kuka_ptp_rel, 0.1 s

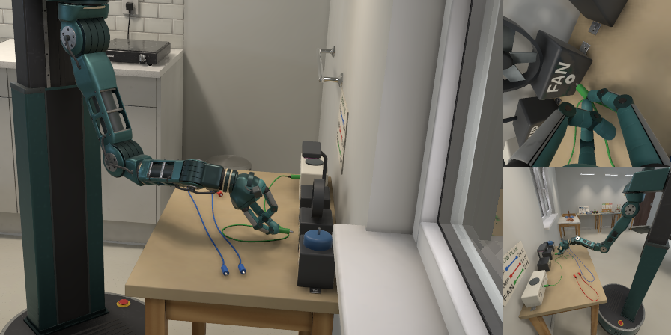R joints -12 19 84 60 -38 122, 630 227 807, 49 47 -74, -53 -51 -68, 16, tips 0 29 105, 9 5 151, -8 5 151. Torso joints 581. Base. Camera 1716 -824 1487, -71 62 -33, 65 76 5

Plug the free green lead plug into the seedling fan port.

PTP_REL {A1 0.04, A2 0.52, A3 -1.08, A4 1.69, A5 -0.02, A6 -1.60}
GRIP(1.6)
